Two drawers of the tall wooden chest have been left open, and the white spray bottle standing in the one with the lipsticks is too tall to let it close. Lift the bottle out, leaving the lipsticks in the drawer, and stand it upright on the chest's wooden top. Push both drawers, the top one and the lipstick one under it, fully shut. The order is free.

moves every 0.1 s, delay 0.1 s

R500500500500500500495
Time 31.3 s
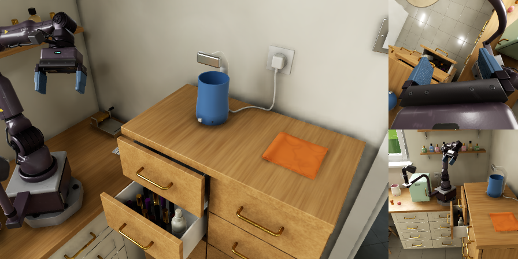C536 R410597423501571429400503500094e338587466

R503504499501501497500
R507511496501502491488
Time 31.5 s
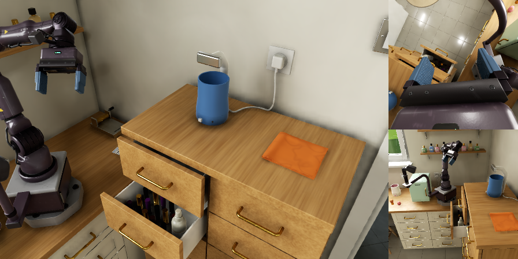C536 R410597423502571429400503501089e338587466

R513520493503503484500
R520529491506504478488
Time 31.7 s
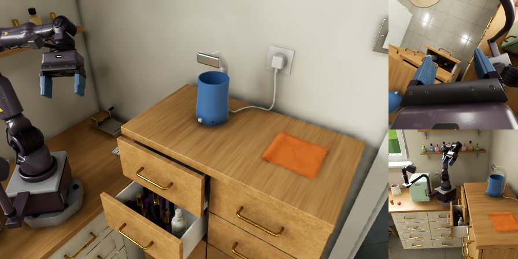C536 R412601422506571430401512503078e338587466

R524534489510505474500
R525537488513506473488
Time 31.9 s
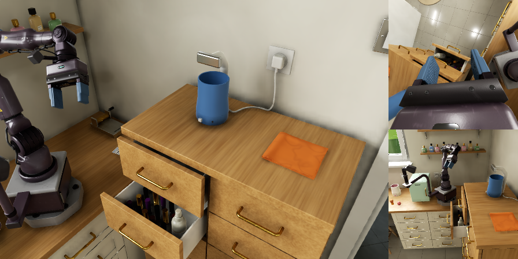C536 R417608420517573433405529507066e336587467

R526538488515507473500
R527539488518508475487
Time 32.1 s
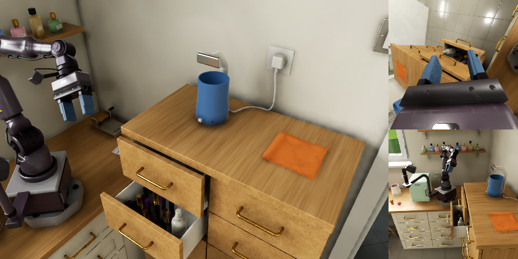C536 R422616417529575440413546516054e336588467

R527540489520508477500
R526540489522509479487
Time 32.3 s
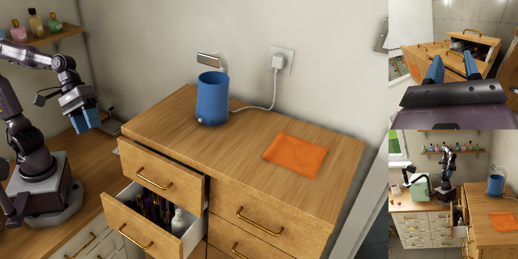C536 R428624414539576448424558528041e337587465

R526540489525509482500
R526541489526509485487
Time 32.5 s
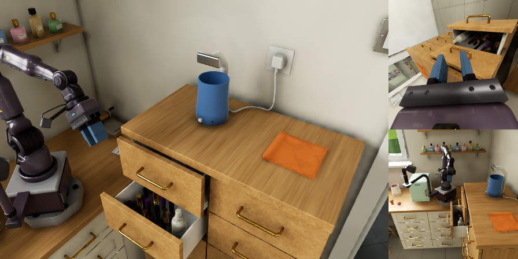C536 R434633412548577459436563543028e341585462

R526542488527510488500
R526542488528510491491
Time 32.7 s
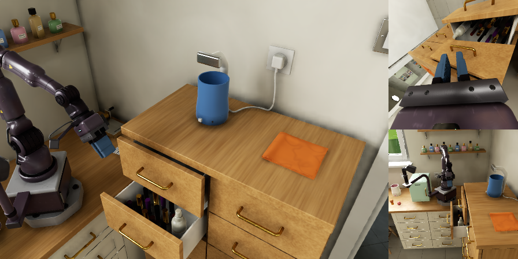C536 R440642409554579471446559560015e346583457

R526542489529511494500
R526542489529511497495
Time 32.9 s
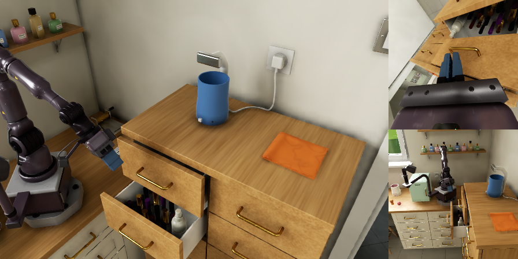C536 R445651407557581483455547575003e355582450

R525542491528511500500
R523541494526511503500e547512469
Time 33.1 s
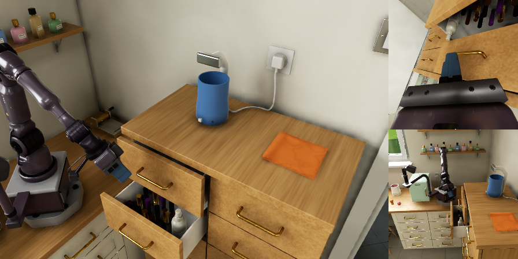C536 R451660404557582496462530588000e366582444

R519535498521509504500
R513526500516507504500
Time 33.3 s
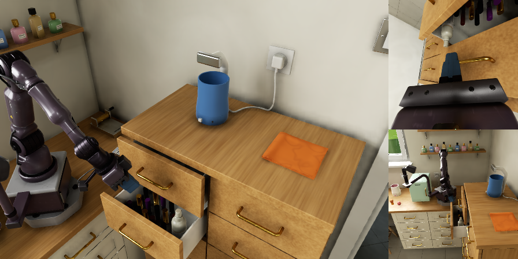C536 R455669403555583507469512594000e376585437

R508515502509504503500
R503506501
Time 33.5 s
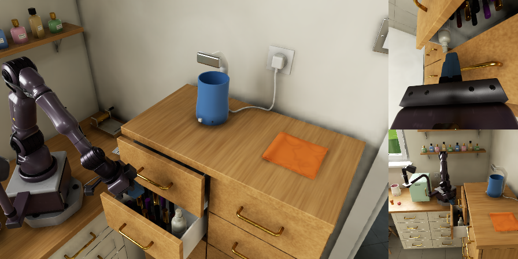C536 R458674403553584513473501596000e382588433

R501501500
R500500500500500500500
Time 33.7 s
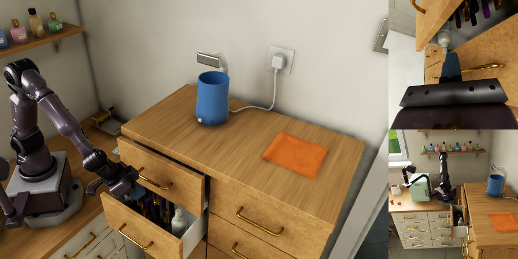C536 R458675403552584514474500597000e384588432

hold
R504500505
R509501513
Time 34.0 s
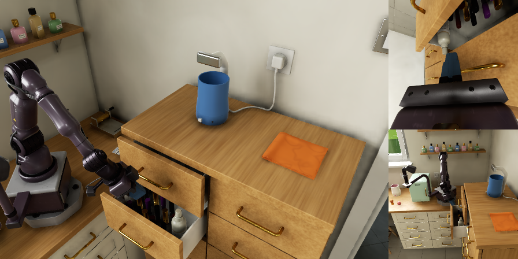C536 R458675404552584514474500597000e384588432

R512501517
R512501517
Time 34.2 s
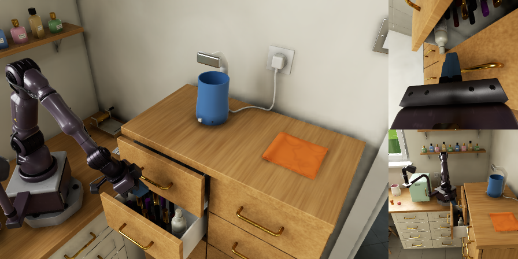C536 R461675407552584514474500597000e385589432

R512501516
R512500517
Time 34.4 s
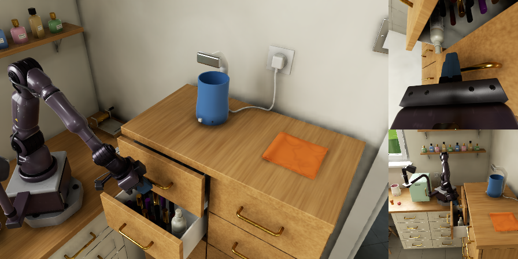C536 R463675410552584514474500597000e386589433

R512500517
R511500516
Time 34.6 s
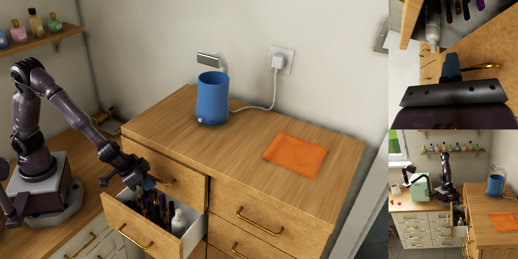C536 R466675414552584514474500597000e387589434

R508500511
hold
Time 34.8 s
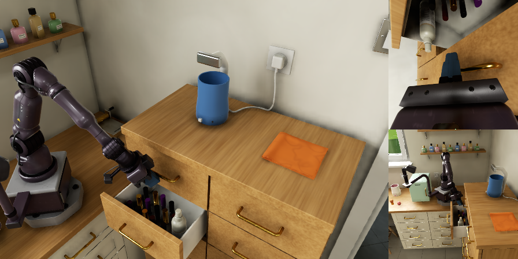C536 R468675417552584514474500597000e388589435

hold
hold
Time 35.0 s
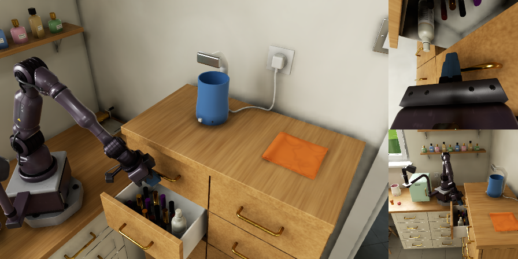C536 R469675418552584514474500597000e388589436

hold
R500500493500499500510
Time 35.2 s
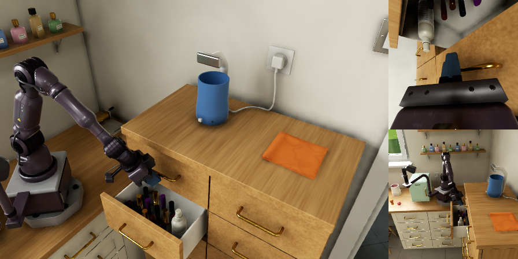C536 R469675418552584514474500597000e388589436

R501501483500498500528
R508505473500496501500
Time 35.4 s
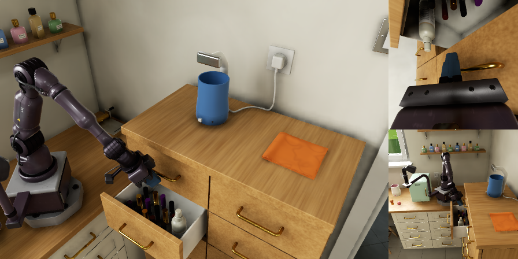C536 R469675416552584514473500596000e388590435

R517509469500494502540
R525514471499493502540
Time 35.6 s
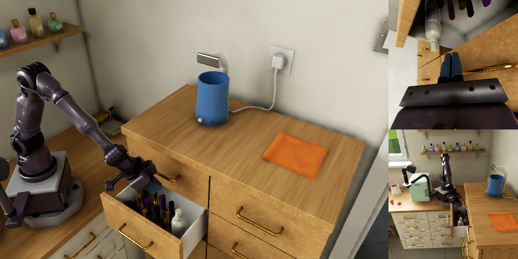C536 R471677409551585516469500595012e391591432

R529517476499493501525
R525515483500495500500
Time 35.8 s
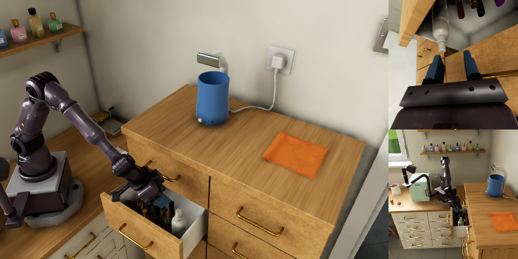C536 R477680403549585519464500593048e397596428

R518510489500497500500
R510505494499498500500
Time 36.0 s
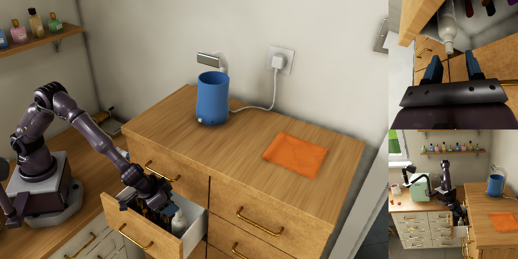C536 R482683400548585521461500592048e403602424

hold
R500499500500500500500
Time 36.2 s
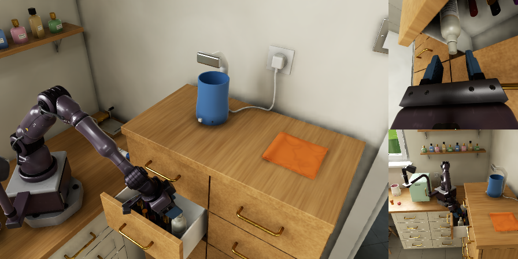C536 R483684399547586521460500591048e405604423

hold
R500500500
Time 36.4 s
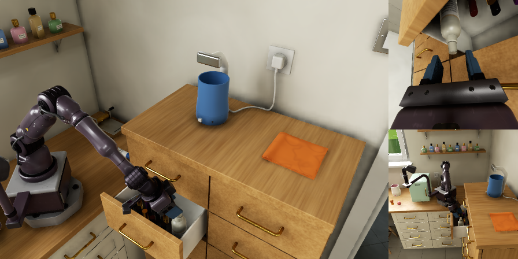C536 R483684399547586521460500592048e405604423

R501501500
R504508502
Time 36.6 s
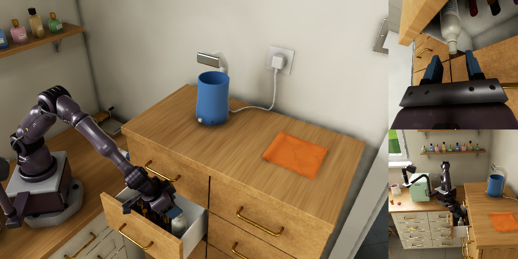C536 R483684399547586521460500592048e405604423

R508515504
R511520505
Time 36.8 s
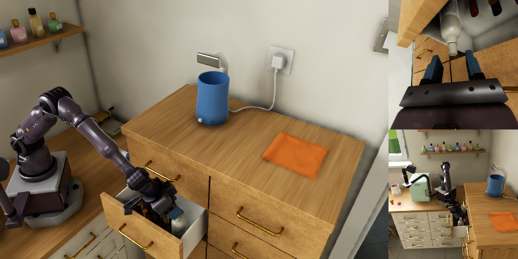C536 R485686400547586521460500592048e406605422

R511520505
R510518505
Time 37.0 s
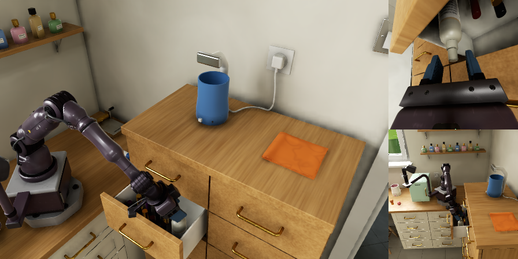C536 R487691401547586521460500592048e408608422

R508514504
R504508502
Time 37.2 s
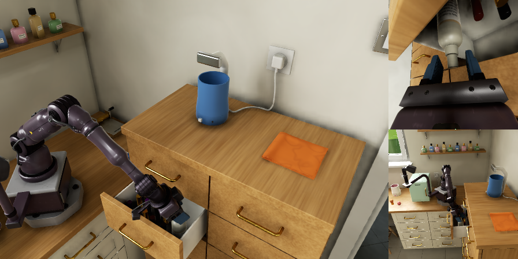C536 R489694402547586521460500592048e410610421

hold
R500500500
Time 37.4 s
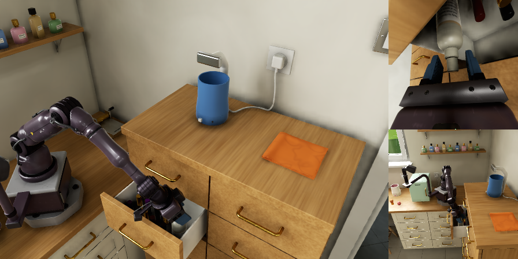C536 R490695402547586521460500592048e412612421

R500500500500500500470
hold
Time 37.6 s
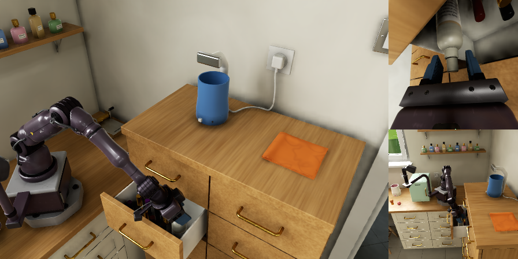C536 R490695402547586521460500592046e412612421

hold
hold
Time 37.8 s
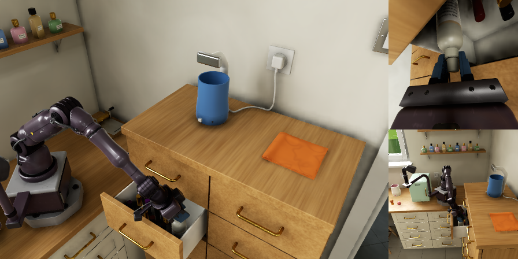C536 R490695402547586521460500592024e412612421

R500499499
R498495497500500500493
R496490494
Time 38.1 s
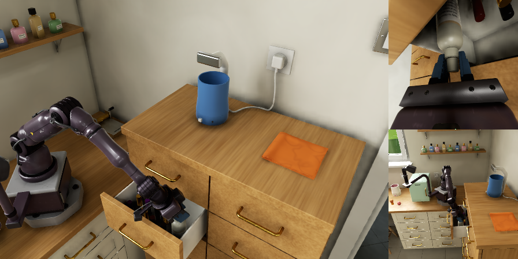C536 R490695402547586521460500592024e412612421

R493486491
R492483489
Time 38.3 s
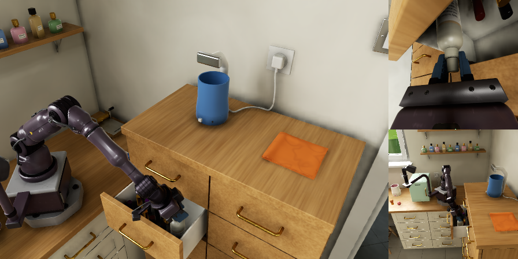C536 R489693400547586521460500592024e411611421

R494484490
R496487492
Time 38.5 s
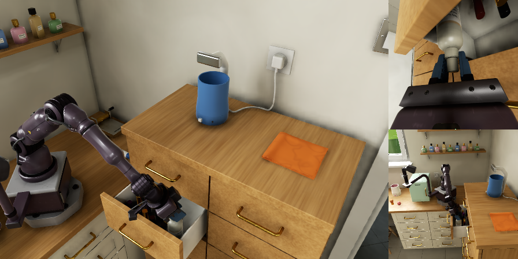C536 R487689398547586521460500592024e409609421

R497493496
hold
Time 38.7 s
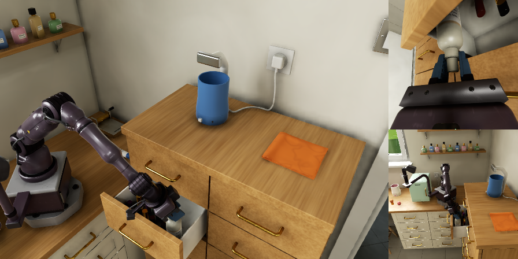C536 R486687396547586521460500592024e407608420

R500500500
hold
R500498500
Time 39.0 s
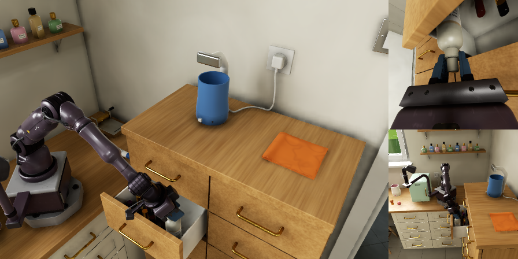C536 R486687396547586521460500592024e407608420

R500490500500501500500
R499480501500502500500
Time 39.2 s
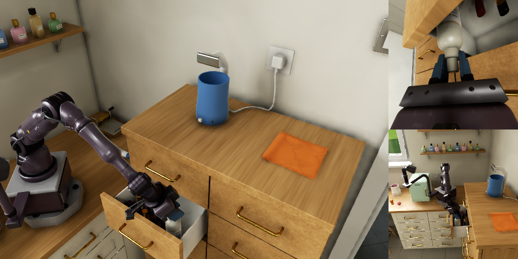C536 R486686396547586521460500592024e407607420

R499467501500504500500
R498457501500505500500
